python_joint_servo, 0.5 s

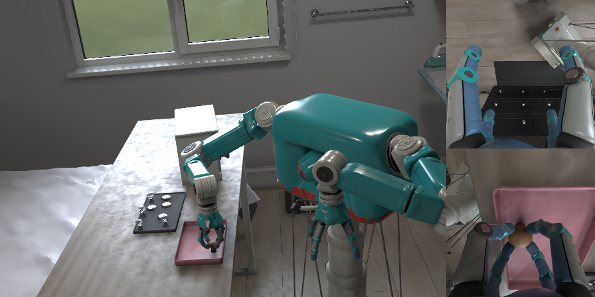R joints 43 50 -48 116 64 -99 154, 401 -240 43, 0 -1 -100, 0 -100 1, 28, tips 0 -21 122, 20 0 122, 0 20 122, -21 0 122. L joints 72 68 -46 124 -79 105 -17, 379 254 253, 0 1 -100, 0 -100 -1, 126, tips 0 73 123, 73 0 123, 0 -73 123, -73 0 123. Torso joints 494. Base. Camera 1277 1009 1065, -56 -72 -41, -76 65 -11
right.servo_j([0.747, 0.879, -0.843, 2.026, 1.125, -1.723, 2.679])
right.gripper.move(0.028)
right.move_thumb(0.000, -0.021, 0.122)
right.move_index(0.020, 0.000, 0.122)
right.move_middle(0.000, 0.020, 0.122)
right.move_ring(-0.021, 0.000, 0.122)
left.servo_j([1.249, 1.179, -0.799, 2.163, -1.375, 1.826, -0.300])
left.gripper.move(0.126)
left.move_thumb(0.000, 0.073, 0.123)
left.move_index(0.073, 0.000, 0.123)
left.move_middle(0.000, -0.073, 0.123)
left.move_ring(-0.073, 0.000, 0.123)
torso.move(0.494)
base.move(0.000, 0.000, 0.000)

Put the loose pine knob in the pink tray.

right.servo_j([0.739, 0.877, -0.847, 2.020, 1.115, -1.715, 2.673])
right.gripper.move(0.013)
right.move_thumb(0.000, -0.011, 0.118)
right.move_index(0.010, -0.003, 0.117)
right.move_middle(-0.001, 0.008, 0.117)
right.move_ring(-0.011, -0.003, 0.118)
left.servo_j([1.249, 1.177, -0.800, 2.161, -1.376, 1.826, -0.301])
